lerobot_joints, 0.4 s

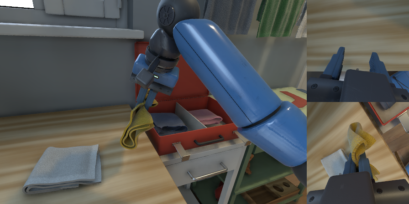R joints -5 29 102 -4 -109 59, 637 -186 913, 38 -4 -92, -77 -56 -29, 10. L joints 3 -1 133 11 -97 -44, 498 197 880, 56 -16 -81, -62 -73 -29, 55. Torso joints 577. Base. Camera 365 111 1103, 57 -71 -41, -76 -64 5
{"right_j1.pos": -4.8, "right_j2.pos": 29.1, "right_j3.pos": 101.5, "right_j4.pos": -4.4, "right_j5.pos": -108.5, "right_j6.pos": 58.8, "right_grip.pos": 10, "left_j1.pos": 3.4, "left_j2.pos": -0.9, "left_j3.pos": 132.7, "left_j4.pos": 11.4, "left_j5.pos": -97.3, "left_j6.pos": -43.9, "left_grip.pos": 59, "t1.pos": 576.6, "forward.pos": 0.0, "left.pos": 0.0, "turn_left.pos": 0.0}

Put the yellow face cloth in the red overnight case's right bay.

{"right_j1.pos": 2.0, "right_j2.pos": 27.1, "right_j3.pos": 105.6, "right_j4.pos": -6.3, "right_j5.pos": -109.8, "right_j6.pos": 66.0, "right_grip.pos": 6, "left_j1.pos": 3.3, "left_j2.pos": -0.9, "left_j3.pos": 132.7, "left_j4.pos": 11.3, "left_j5.pos": -97.3, "left_j6.pos": -43.9, "left_grip.pos": 59, "t1.pos": 576.6, "forward.pos": 0.0, "left.pos": 0.0, "turn_left.pos": 0.0}
